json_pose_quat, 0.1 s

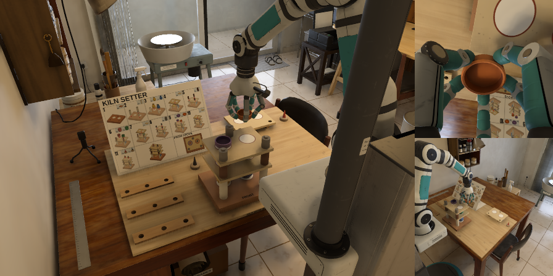R 518 72 262, 1 0 -100, 63 77 0, 46, tips 0 -32 146, 31 -10 146, 18 24 146, -18 24 145, -30 -10 146. Base. Camera -374 554 860, 77 -29 -57, -38 -93 -4
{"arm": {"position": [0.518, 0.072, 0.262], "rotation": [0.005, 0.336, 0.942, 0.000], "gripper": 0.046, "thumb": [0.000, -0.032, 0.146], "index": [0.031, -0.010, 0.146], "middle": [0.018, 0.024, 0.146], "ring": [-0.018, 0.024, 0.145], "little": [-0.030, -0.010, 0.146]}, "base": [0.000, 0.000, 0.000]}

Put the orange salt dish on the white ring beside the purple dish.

{"arm": {"position": [0.470, 0.088, 0.272], "rotation": [0.000, 0.349, 0.937, -0.002], "gripper": 0.031, "thumb": [0.000, -0.026, 0.144], "index": [0.023, -0.008, 0.143], "middle": [0.013, 0.018, 0.143], "ring": [-0.013, 0.019, 0.142], "little": [-0.022, -0.008, 0.143]}}
